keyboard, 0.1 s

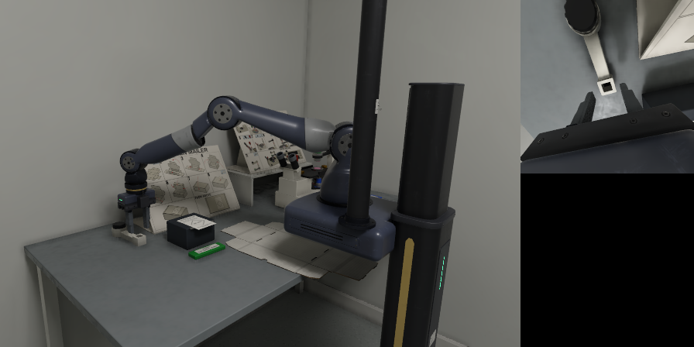R -394 445 1122, 0 100 1, 62 -1 78, 48. Base. Camera 1265, 0 22 97, 100 -2 0

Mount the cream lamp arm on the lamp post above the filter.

> f11 s1
